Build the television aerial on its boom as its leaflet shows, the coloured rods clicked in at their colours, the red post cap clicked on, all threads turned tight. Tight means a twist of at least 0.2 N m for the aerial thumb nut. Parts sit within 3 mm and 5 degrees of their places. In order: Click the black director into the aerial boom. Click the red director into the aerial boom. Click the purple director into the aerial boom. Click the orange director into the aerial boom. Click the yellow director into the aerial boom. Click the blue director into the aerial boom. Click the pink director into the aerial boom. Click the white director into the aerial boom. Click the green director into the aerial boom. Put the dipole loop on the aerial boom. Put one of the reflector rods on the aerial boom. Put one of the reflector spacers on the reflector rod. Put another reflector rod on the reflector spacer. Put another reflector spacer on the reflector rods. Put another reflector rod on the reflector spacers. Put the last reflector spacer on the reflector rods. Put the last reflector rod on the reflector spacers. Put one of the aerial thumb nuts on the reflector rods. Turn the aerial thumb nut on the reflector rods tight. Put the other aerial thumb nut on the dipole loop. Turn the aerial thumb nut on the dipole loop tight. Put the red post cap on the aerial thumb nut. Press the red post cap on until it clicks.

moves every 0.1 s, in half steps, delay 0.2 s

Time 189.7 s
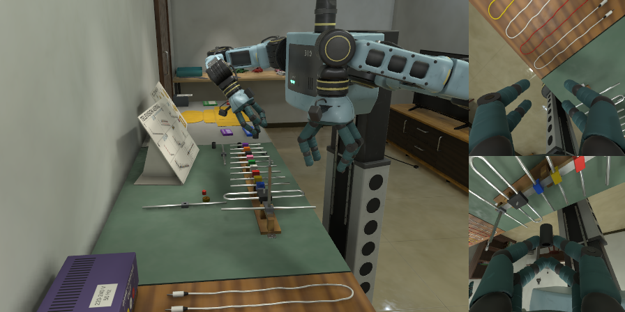C519 R518581550558577474542499591014t519484630i519515630m481506627r481494627e485536644 L546567434502600500418502557050t519533631i519467631m481467631r481533631e618532436

R527476350
R527480352
R524484356
R523492368
R522502387
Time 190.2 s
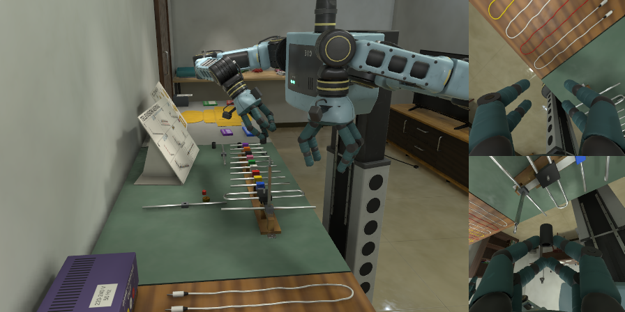C519 R522576520558577474542499591014t519484630i519515630m481506627r481494627e473538613 L546567434502600500418502557050t519533631i519467631m481467631r481533631e618532436

R517512423
R510520459
R505518484
hold
hold
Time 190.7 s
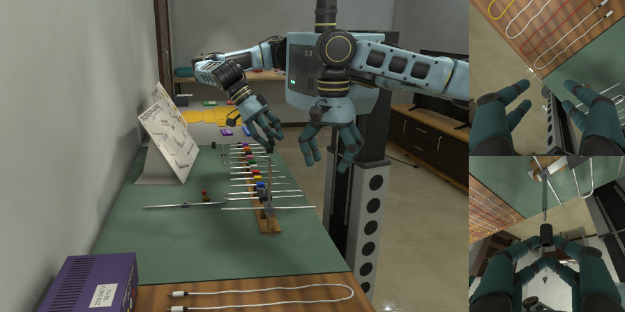C519 R525578503558577473542500591014t519484630i519515630m481506627r481494627e474538592 L546567434502600500418502557050t519533631i519467631m481467631r481533631e618532436

R502502500
hold
hold
hold
hold
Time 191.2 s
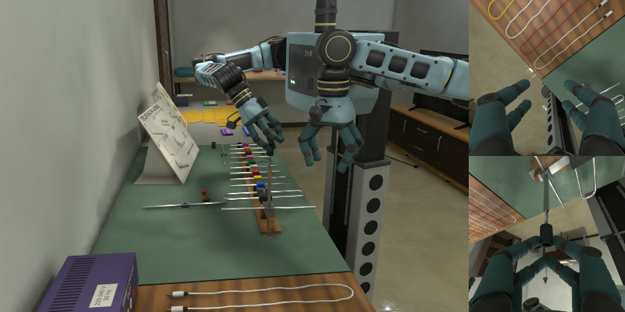C519 R525579502558577473543500590014t519484630i519515630m481506627r481494627e474539592 L546567434502600500418502557050t519533631i519467631m481467631r481533631e618532436

hold
hold
R501498506
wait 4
R500506502e500498498
R500516502e500500498
R502524502
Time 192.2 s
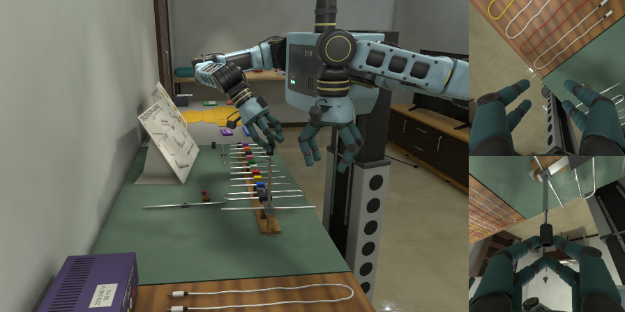C519 R525579503558577472543500590014t519484630i519515630m481506627r481494627e474539592 L546567434502600500418502557050t519533631i519467631m481467631r481533631e618532436

R502530502
R502532502
R502534504
R502534504500500500500
R500538504
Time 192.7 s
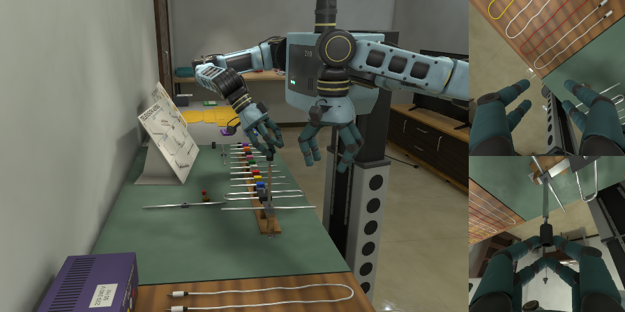C519 R525583502558577473543500590014t519484630i519515630m481506627r481494627e474540592 L546567434502600500418502557050t519533631i519467631m481467631r481533631e618532436

R500546502
R502556502
R502562502
R502568504
R502568504
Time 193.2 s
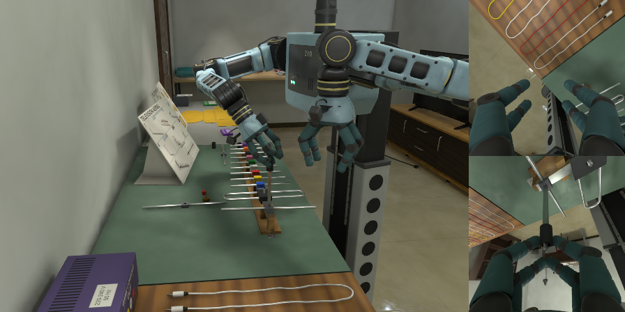C519 R525592502558576473543500591014t518484630i519515630m481506627r481494627e475544592 L546567434502600500418502557050t519533631i519467631m481467631r481533631e618532436

R502570504
R502570504
R502570502
R502566502
R502560502
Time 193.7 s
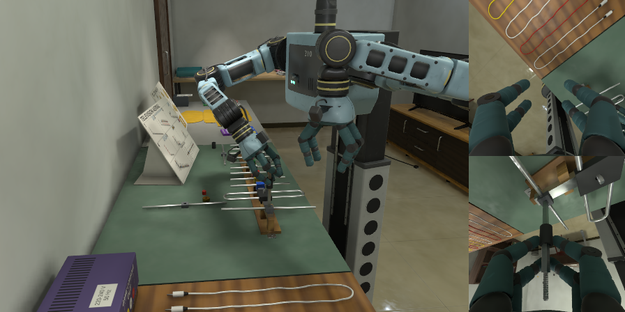C519 R525605502559576473542500591014t518484630i519514630m481506627r481494627e477550591 L546567434502600500418502557050t519533631i519467631m481467631r481533631e618532436

R502550504
R502538504
R500528504
R500518502
R502512502
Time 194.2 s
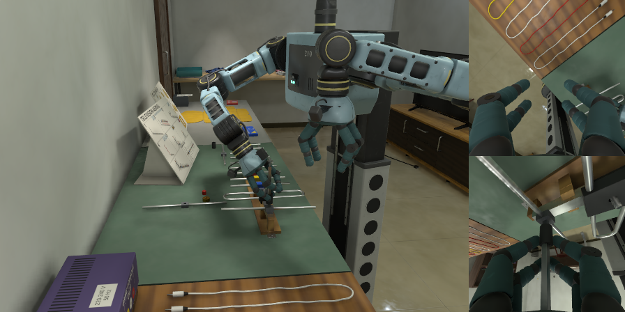C519 R525617502558576473542500591014t518484630i519514630m481506627r481494627e480556591 L546567434502600500418502557050t519533631i519467631m481467631r481533631e618532436

hold
hold
hold
R500498502
hold
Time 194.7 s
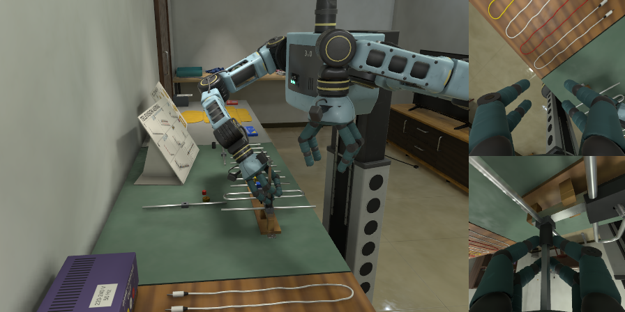C519 R525619502558577473543500591014t518484630i519514630m481506627r481494627e480557590 L546567434502600500418502557050t519533631i519467631m481467631r481533631e618532436

hold
R502500502
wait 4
Rt500507498i500489496m500496498r500504498
Rt500502499i500497499m500499499r500500499
Rt500499500i500501500m500502500r500498500
Rt500497500i500503500m500504500r500496500
Rt500496500i500504500m500505500r500495500
hold
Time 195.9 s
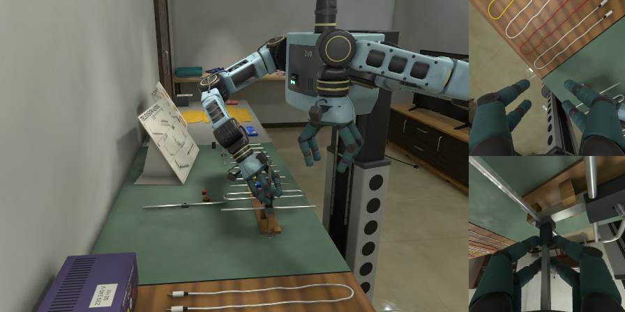C519 R525619502558577473543500590017t518483631i519516631m481507628r481492627e480557590 L546567434502600500418502557050t519533631i519467631m481467631r481533631e618532436

Rt500499500i500503500m500507501r500494501
Rt500499500m500508502r500493502
Ri500502501m500508503r500493503
Ri500502500r500494502
Rm500504502r500496502
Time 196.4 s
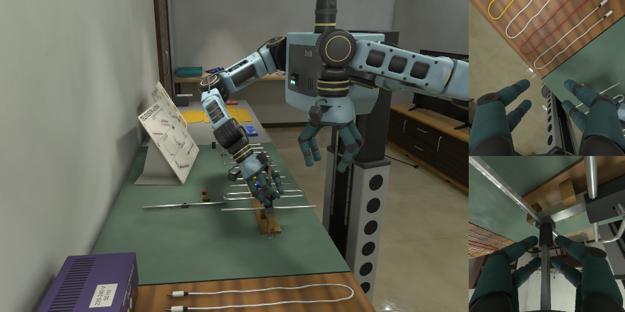C519 R525619502558577473543500590024t518479631i519520631m481516629r481484629e480557590 L546567434502600500418502557050t519533631i519467631m481467631r481533631e618532436

Ri500501500r500497501
hold
Rm500501500
hold
R500498504t500492500i500507500m500508500r500492500
R494490505t500488500i500511500m500512500r500488500
R487482509
R477472514
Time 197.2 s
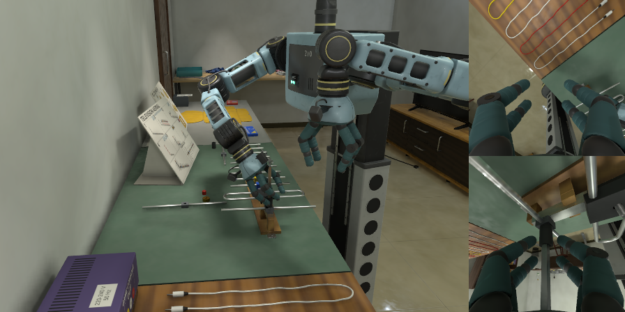C519 R525619502558577473543500590034t518475631i519525631m481525631r481475631e480557590 L546567434502600500418502557050t519533631i519467631m481467631r481533631e618532436

R468466517
R462460521
R460460521
R458460522
R458460526
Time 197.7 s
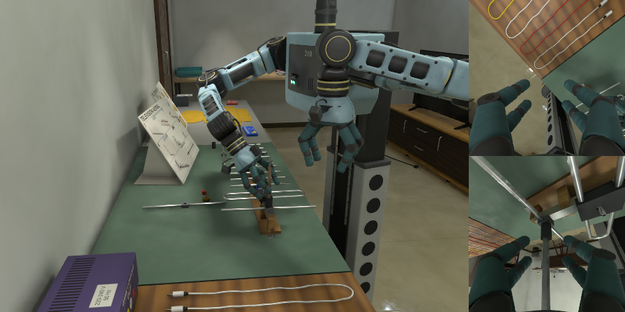C519 R520613505558577473543500590049t518467631i519532631m481533631r481467631e478554594 L546567434502600500418502557050t519533631i519467631m481467631r481533631e618532436

R462462543500504498500
R464468565500512500500
R470474596500520500500
R475482622500524500500
R480490641500526498500
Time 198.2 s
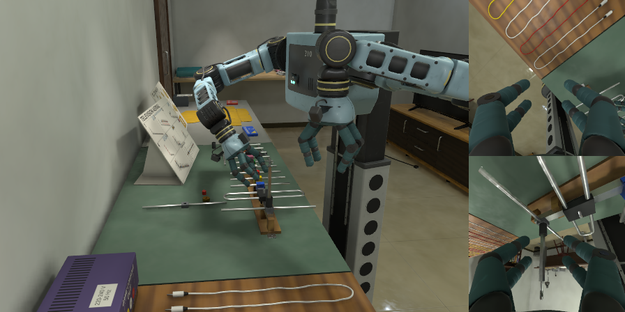C519 R512606513557577470546500589049t518467631i519532631m481533631r481467631e476550602 L546567434502600500418502557050t519533631i519467631m481467631r481533631e618532436

R481494649500526498500
R481498653500528498500
R481500653500526500500
R479502653502526500500
R479502653502526498500
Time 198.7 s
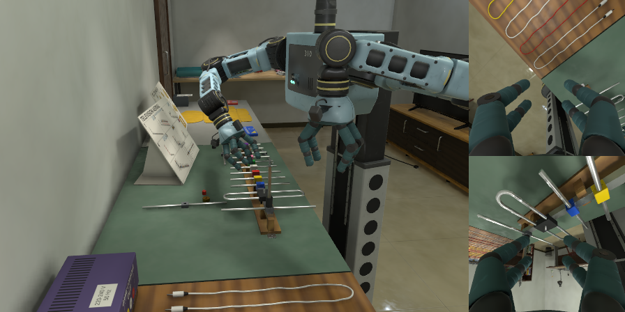C519 R507604539551576460562501579049t518467631i519532631m481533631r481467631e480545633 L546567434502600500418502557050t519533631i519467631m481467631r481533631e619532436

R479504651502526498500
R477506653500526498500
R477508653500526500500
R475510652502526500500
R475512652502524500500
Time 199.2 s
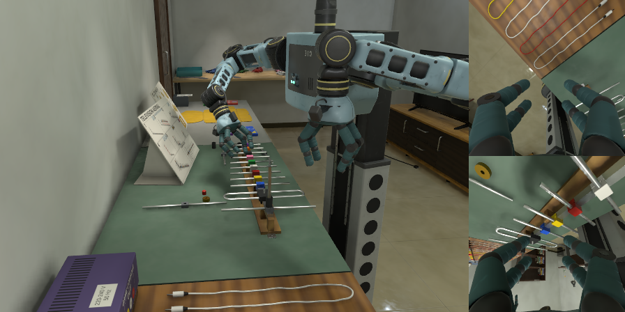C519 R503605569543576451575500566049t518467631i519532631m481533631r481467631e501536660 L546567434502600500418502557050t519533631i519467631m481467631r481533631e618532436

R473514650502524500500e609446541
R473514652500526500500e598456526
R473516650500526500500e591468520
R473518650500526498500
R475520650502526500500
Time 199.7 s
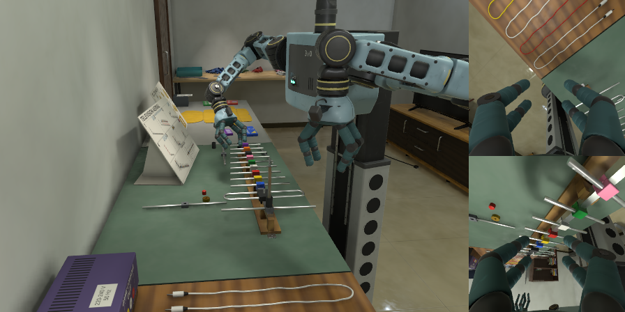C519 R497607598534576445585500552049t518467631i519532631m481533631r481467631e524524671 L546567434502600500418502557050t519533631i519467631m481467631r481533631e618532436

R475522650502526500500
R475526650502528500500
R473528650502528500500
R475532650502528500500e502514502
R475536648502528500500e492520501
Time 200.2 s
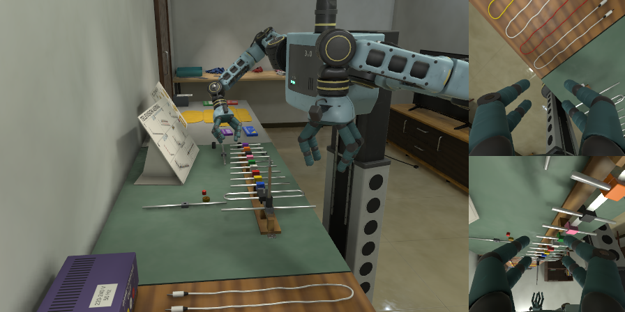C519 R492611627523576439593500536049t518467631i519532631m481533631r481467631e536520673 L546567434502600500418502557050t519533631i519467631m481467631r481533631e618532436

R477542647502528500500e482526500
R480552641502528500500
R481558631502528500500
R485566609502524500500
R489568581502520500500
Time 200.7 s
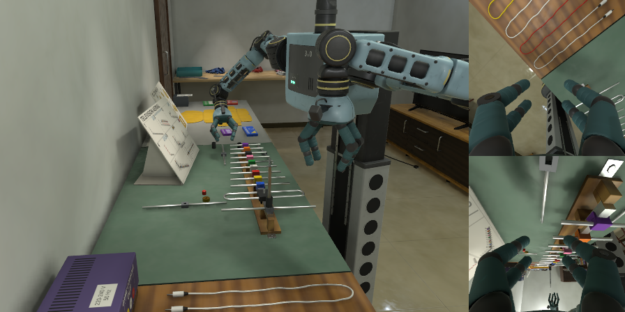C519 R487619655511576435599500517049t518467631i519532631m481533631r481467631e534523673 L546567434502600500418502557050t519533631i519467631m481467631r481533631e618532436

R494560552
R496546528
R499528512
hold
hold
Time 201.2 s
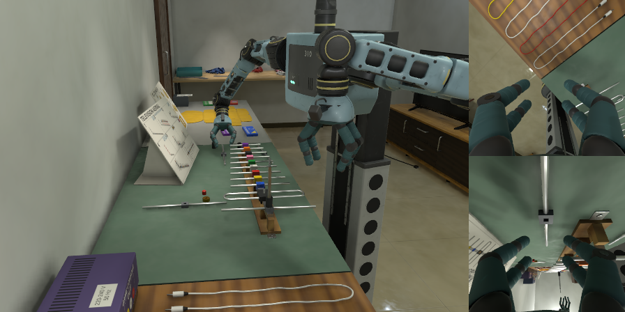C519 R485630668505575434600499506049t518467631i519532631m481533631r481467631e521531671 L545567434502600500418502557050t519533631i519467631m481467631r481533631e618532436

hold
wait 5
R500500498
R500500496e498494500
Re498494500
hold
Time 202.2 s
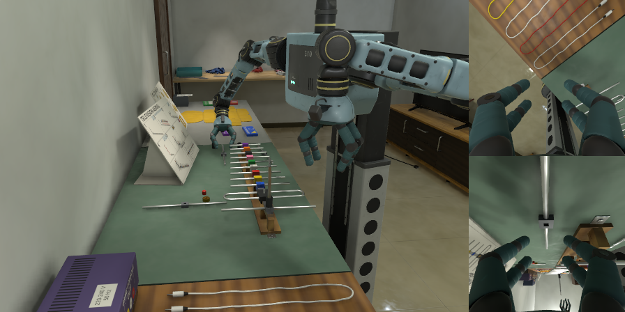C519 R485631668505576435600499506049t518467631i519532631m481533631r481467631e520532670 L546567434502600500418502557050t519533631i519467631m481467631r481533631e618532436

hold
hold
hold
R502514500t500507500i500493500m500493500r500507500
R502530498502500502500t500511500i500488500m500488500r500512500
R502544498t500511500i500488500m500488500r500512500
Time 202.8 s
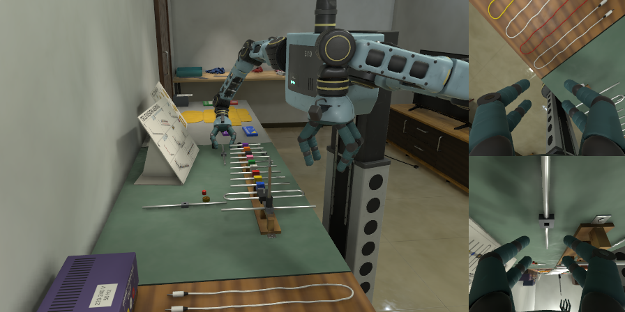C519 R485631668505576435600500506049t518467631i519532631m481533631r481467631e519531670 L546567434502600500418502557050t519533631i519467631m481467631r481533631e618532436

R502544498t500511500i500488500m500488500r500512500
R502534500t500502500i500496499m500496499r500503499
Rt500507498i500489496m500488496r500511496
Rt500501500i500498500m500497500r500502500
Rt500508498i500489497m500490497r500510497
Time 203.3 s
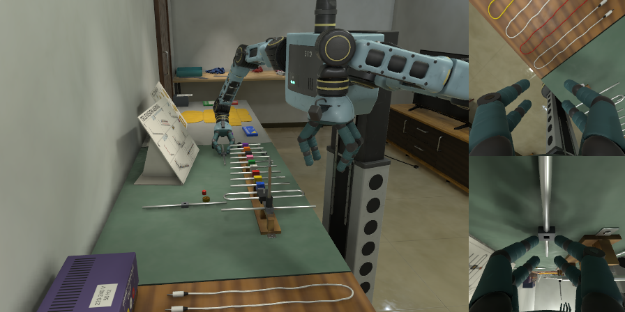C519 R485638667504576436600500507021t518481631i519519631m481519631r481481631e513535667 L545567434502600500418502557050t519533631i519467631m481467631r481533631e618532436

R502502500t500513496i500481493m500485494r500515494
Rt500516494i500477490m500481491r500519491
Rm500487493r500513494
Rt500516494i500476490m500489495r500512495
hold
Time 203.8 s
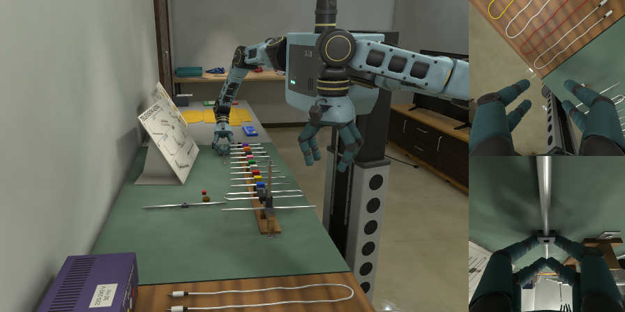C519 R485639667504577436600500506018t518482630i519517630m481505627r481494626e512536666 L546567434502600500418502557050t519533631i519467631m481467631r481533631e618532436

hold
R502492498t500521491i500469484m500481489r500518489
R500478498t500522490i500467482m500480487r500520488
R493452491498496500500m500479487
R484430479498488500500r500520487e552456525
R470416449500474500500e548456520 Le500498498
R461412420500462500500
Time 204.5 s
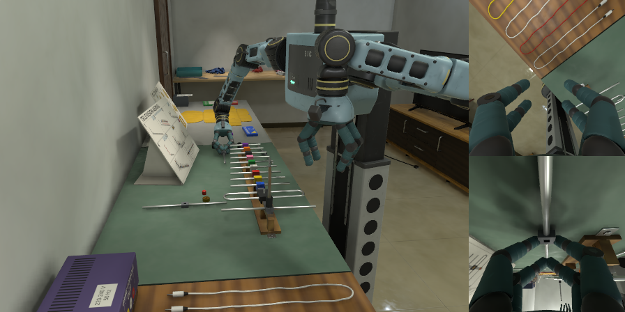C519 R485637667504577436600500507017t518483630i519517631m481505627r481495627e515534668 L545567434502600500418502557050t519533631i519467631m481467631r481533631e618532436

R457420394502454502500
R465430375500452502500
R478442362500452502500
R490448355500454500500
R505454352500456500500
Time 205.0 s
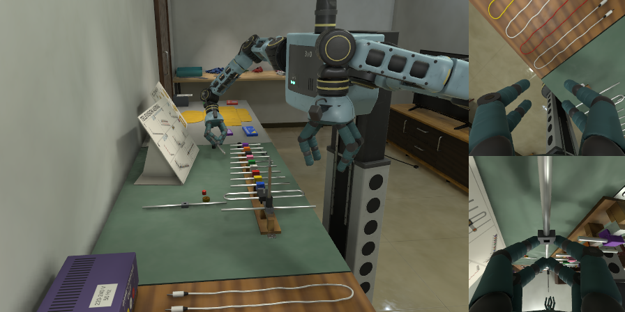C519 R479621652519577439596500530017t518483630i519517631m481505627r481495627e522527671 L546567434502600500418502557050t519533631i519467631m481467631r481533631e618532436

R513458351498458500500
R523460349498460500500
R529462350498462500500
R535462350498462500500
R539462353498464500500
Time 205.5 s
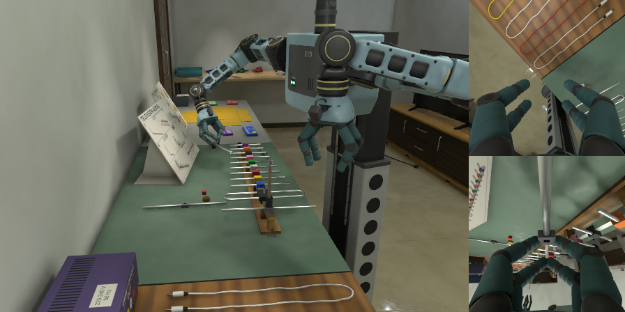C519 R479613623536577447582500557017t518483630i519517631m481505627r481495627e519527670 L546567434502600500418502557050t519533631i519467631m481467631r481533631e618532436

R545462355498464500500
R549462356498466500500
R551462356498466500500e422528453
R552462358498468500500
R554462358498468500500
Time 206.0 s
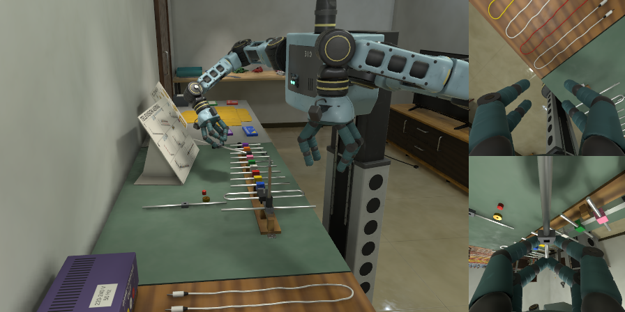C519 R486605594549577458566500575017t518483630i519517631m481505627r481495627e509531666 L545567434502600500418502557050t519533631i519467631m481467631r481533631e618532436

R558462360500468500500
R560460361498468500500
R562458363498468500500
R562458363498468500500e414516374
R564458363498468500500
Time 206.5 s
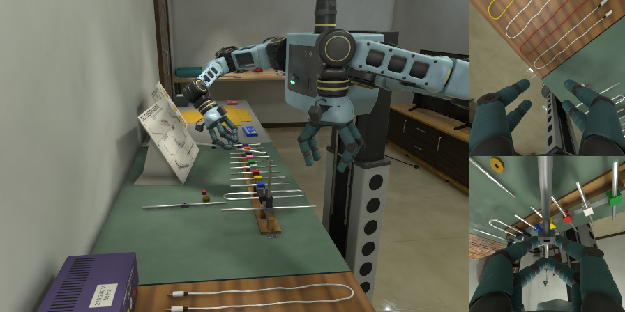C519 R496598566557577470547500588017t518483630i519517631m481505627r481495627e491537652 L546567434502600500418502557050t519533631i519467631m481467631r481533631e618532436

R564458363498468500500
R566456363498468500500
R566456363498468500500
R566454363498468500500
R566454365498468500500
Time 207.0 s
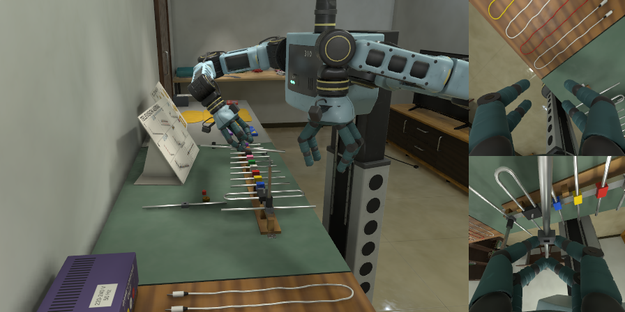C519 R508590539562577483526500597017t518483630i519517631m481505627r481495627e476540624 L546567434502600500418502557050t519533631i519467631m481467631r481533631e618532436

R565454369498466500500
R561460379498466500500
R551470396498466500500
R536490427498476500500
R522506460
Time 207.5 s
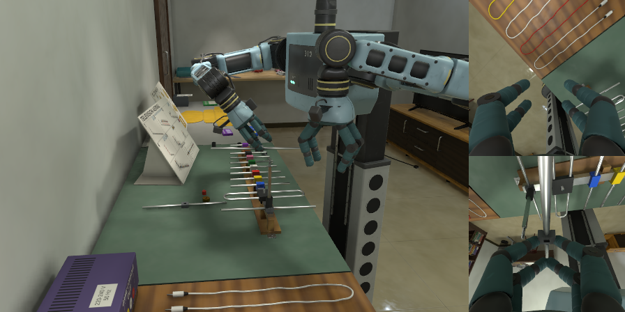C519 R520582513564577498503500600017t518483630i519517631m481505627r481495627e474539590 L546567434502600500418502557050t519533631i519467631m481467631r481533631e619532436

R509512485t501522490i499466481
hold
hold
hold
hold
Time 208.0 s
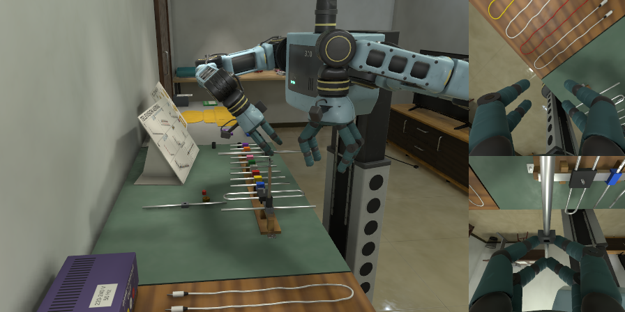C519 R524581503564577505492500600017t519483630i519517631m481505627r481495627e479538577 L546567434502600500418502557050t519533631i519467631m481467631r481533631e618532436

hold
hold
hold
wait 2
R500500504
hold
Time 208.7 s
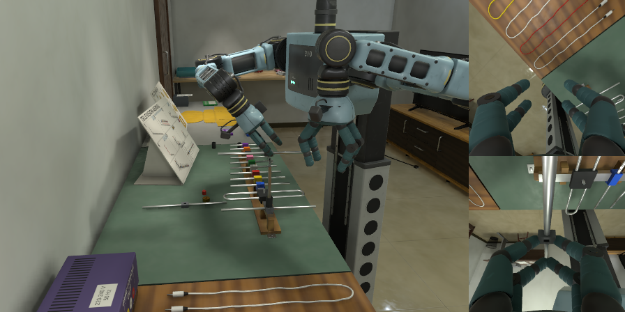C519 R524582503564577504492501600017t519483630i519517631m481505627r481495627e479538577 L546567434502600500418502557050t519533631i519467631m481467631r481533631e618532436

hold
R502498504
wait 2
R504502504
R506506504498500500500
R505508506
R505510506496500500500
R506510504
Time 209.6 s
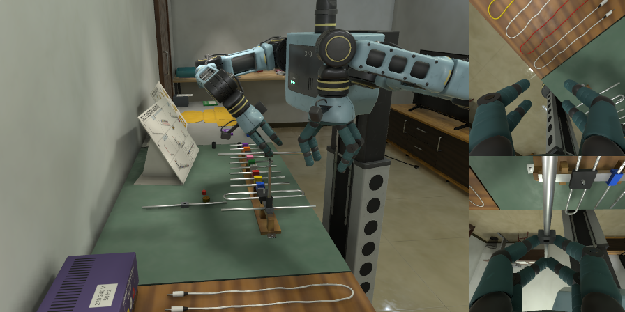C519 R524582504564577504492501600017t519483630i519517631m481505627r481495627e479539577 L546567434502600500418502557050t519533631i519467631m481467631r481533631e618532436

R506512504
R504512502
R502514502
R502514502
R502516502
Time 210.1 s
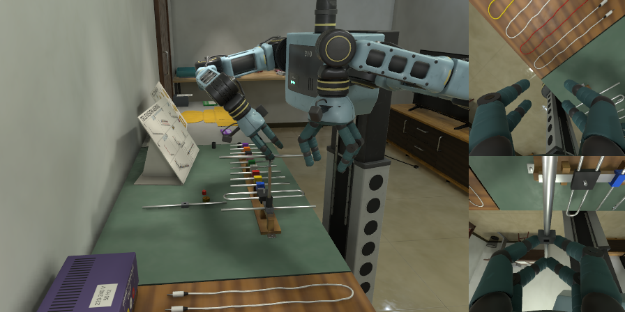C519 R525585504564577503492502600017t519483630i519517631m481505627r481495627e478540578 L546567434502600500418502557050t519533631i519467631m481467631r481533631e618532436

hold
hold
hold
hold
hold
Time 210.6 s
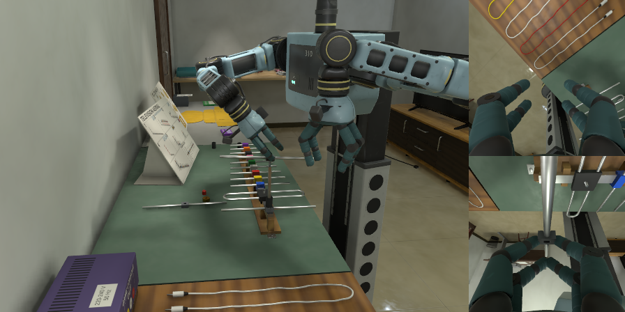C519 R525586504564577503492503600017t519483630i519517631m481505627r481495627e479541578 L546567434502600500418502557050t519533631i519467631m481467631r481533631e618532436

R502518504t500526486i501460474m500474480r500526481
R502530504t500527485i501459472m500472479r500527479
R502550504r500528479
R502566504i501458471
R502578504
R502582504
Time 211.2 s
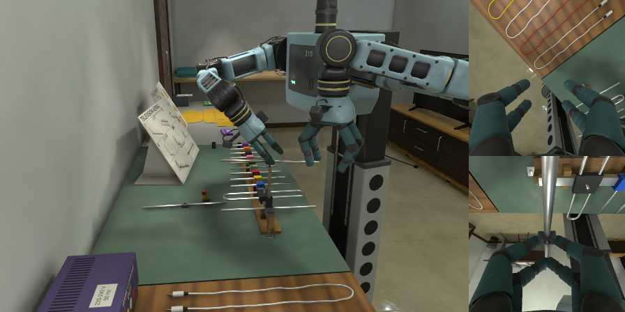C519 R525589504564577503492503600017t518484629i519517630m481505627r481495627e479542578 L546567434502600500418502557050t519533631i519467631m481467631r481533631e618532436

R502586504
R502586504
R502584504
R502580504
R502568504
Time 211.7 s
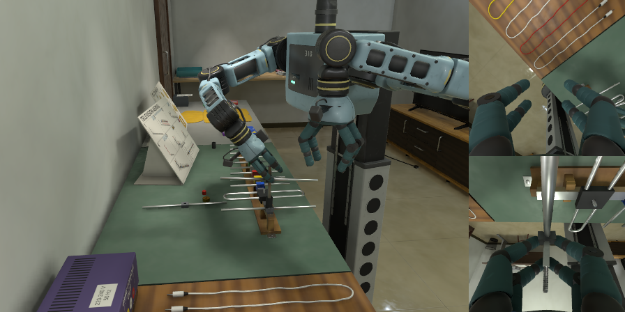C519 R525604504564577503492503600017t518484629i519517630m481505627r481495627e481548577 L546567434502600500418502557050t519533631i519467631m481467631r481533631e618532436

R502554504
R502542504
R502534504
hold
hold
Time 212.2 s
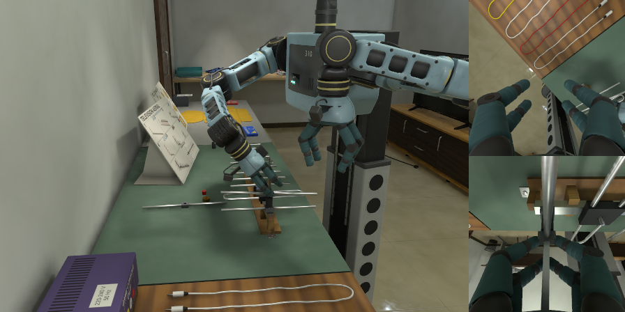C519 R525613504564577503492503600017t518484629i519517630m481505627r481495627e483553576 L546567434502600500418502557050t519533631i519467631m481467631r481533631e618532436

hold
R500506504t500521491i501466481m500478485r500522486
R498500504t500507498i500487496m500492496r500508496
Rt500499500i500501500m500501500r500499500
Rt500497500i500503500m500503500r500497500
Rt500496500i500505500m500504500r500495500
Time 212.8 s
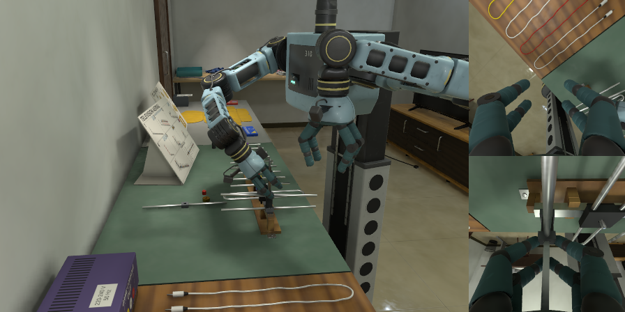C519 R525614504564577503492503600018t518483630i519517631m481506627r481494627e484554576 L546567434502600500418502557050t519533631i519467631m481467631r481533631e618532436

Rt500493501i500506500m500512502r500488502
Rt501493501i500504500m500513503r500487503
R502498502t501498501m500512503r500488503
R500498502t500496500i500506500m500513502r500488502
R494490501t500493500i500509500m500514501r500487501
